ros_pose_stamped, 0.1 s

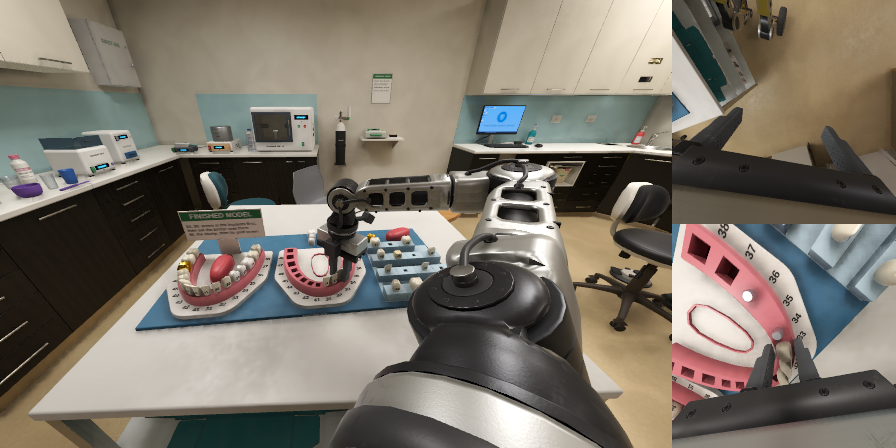R 313 -456 914, 5 -1 -100, -99 9 -5, 27. L 377 298 1240, 0 0 -100, 0 100 0, 110. Base. Head -58 28. Camera 88 -77 1287, 47 -75 -47, -85 -53 0
right_pose: {position: {x: 0.3133, y: -0.4561, z: 0.9138}, orientation: {x: -0.676, y: 0.737, z: -0.019, w: 0.017}}
right_gripper: {position: 0.0275}
left_pose: {position: {x: 0.3769, y: 0.2982, z: 1.2405}, orientation: {x: -0.001, y: 1.000, z: 0.000, w: 0.000}}
left_gripper: {position: 0.1100}
base: {forward: 0.0000, left: 0.0000, turn_left: 0.000}
head: {pan: -1.014, tilt: 0.488}

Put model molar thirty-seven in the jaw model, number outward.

right_pose: {position: {x: 0.3133, y: -0.4561, z: 0.9233}, orientation: {x: -0.676, y: 0.737, z: -0.020, w: 0.017}}
right_gripper: {position: 0.0335}
base: {forward: -0.0002, left: 0.0000, turn_left: 0.000}
head: {pan: -1.013, tilt: 0.488}
